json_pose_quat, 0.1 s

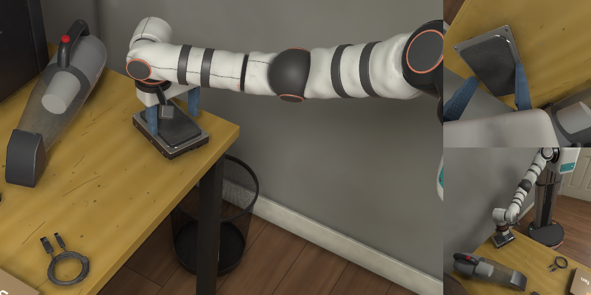R 381 -557 39, 0 0 -100, 96 28 0, 87. Camera 661 453 992, -28 -66 -69, -94 35 4
{"arm": {"position": [0.381, -0.557, 0.039], "rotation": [0.001, -0.599, -0.800, 0.000], "gripper": 0.087}}

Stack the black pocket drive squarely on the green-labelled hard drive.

{"arm": {"rotation": [0.002, -0.599, -0.800, 0.000], "gripper": 0.096}}
